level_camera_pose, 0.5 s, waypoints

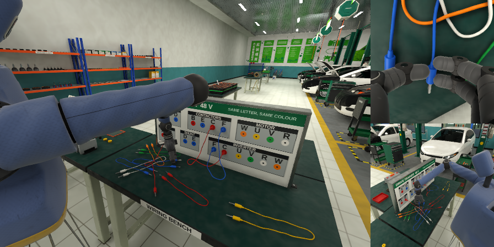R -71 632 986, 18 98 3, -13 -1 99, 4, tips 0 -15 159, 15 10 159, -15 13 161. Base. Camera 642, 0 34 94, 100 -1 0
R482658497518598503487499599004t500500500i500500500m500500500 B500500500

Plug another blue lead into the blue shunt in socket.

R480643495516599505477499597000t500515491i500489494m500486493
